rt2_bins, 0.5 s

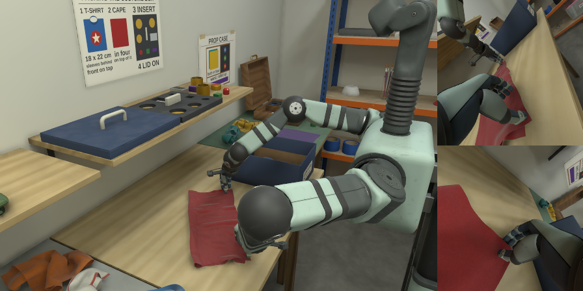R 601 -116 18, 0 -1 -100, 62 -78 1, 19, tips 12 24 105, 17 55 106, 3 55 105, -11 54 102. L 380 160 21, 15 -21 -97, -57 78 -26, 48, tips 13 -9 105, 17 -70 105, 3 -70 106, -11 -70 102. Base. Camera 56 915 693, 45 -81 -39, -88 -48 0

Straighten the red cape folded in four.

0 130 126 129 128 128 128 193 128 128 128 128 128 128 128 129 128 128 129 128 128 128 129 128 128 128 98 128 128 128 128 128 128 128 128 128 128 128 128 128 128 128
